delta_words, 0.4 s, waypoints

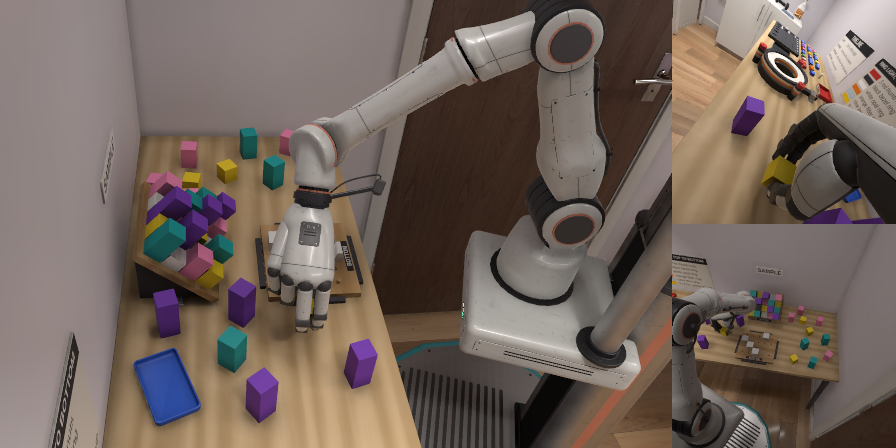R 53 817 695, -1 100 -3, -5 -3 -100, 30, tips 22 40 176, 34 91 178, 9 91 178, -14 59 82, -31 58 74. Base. Camera 892, 8 66 75, 99 -12 0

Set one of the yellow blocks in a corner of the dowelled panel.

R right 44 up 15 away 91 tipaway 1 ccw 9 tipright 1 close 15t503532489i497483495m498484494r500502498l500501498 B500500500
